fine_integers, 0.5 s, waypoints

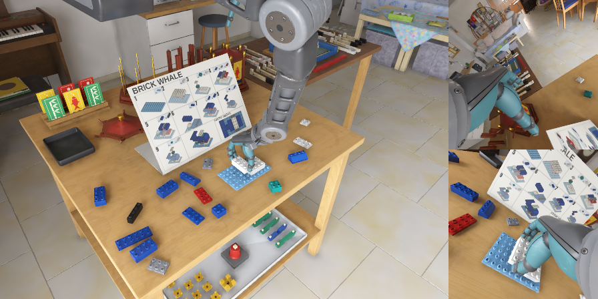R 188 -360 56, -1 0 -100, -1 100 0, 61, tips 15 7 125, 24 83 126, 6 83 125, -10 41 61. L 457 -51 377, 0 0 -100, -100 0 0, 96, tips 15 12 123, 21 -106 124, 4 -106 125, -13 -107 122. Base. Camera -378 -931 747, 51 59 -62, 76 -65 0
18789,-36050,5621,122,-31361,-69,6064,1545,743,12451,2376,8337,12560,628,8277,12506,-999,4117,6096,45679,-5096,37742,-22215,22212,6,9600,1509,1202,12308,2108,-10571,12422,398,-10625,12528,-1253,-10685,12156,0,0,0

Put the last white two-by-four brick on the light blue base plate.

18846,-35948,3579,248,-31132,144,4309,1769,4934,11550,2178,6253,12256,537,6245,12020,-999,4217,5795,45675,-5097,37743,-22215,22213,5,9600,1509,1202,12308,2108,-10571,12422,398,-10625,12528,-1253,-10685,12157,-14,0,0
